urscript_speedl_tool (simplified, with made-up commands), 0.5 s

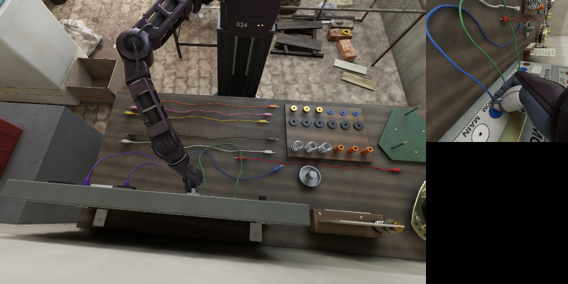R -95 672 90, -25 72 -65, 96 26 -8, 0, tips 12 33 105, 13 47 106, 6 37 55, -8 35 49, -18 35 44. Base. Camera 739, -2 93 36, 100 3 0

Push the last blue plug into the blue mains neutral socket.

speedl(in_tool([0.001, 0.034, -0.088, -0.02, 0.17, 0.14]), a=5)
rq_move(219)
set_thumb([-0.003, -0.034, 0.002])
set_index([-0.004, 0.033, 0.002])
set_middle([0.000, 0.000, 0.012])
set_ring([0.000, -0.004, 0.009])
set_little([-0.001, -0.002, 0.005])
set_base([0.000, 0.000, 0.000])
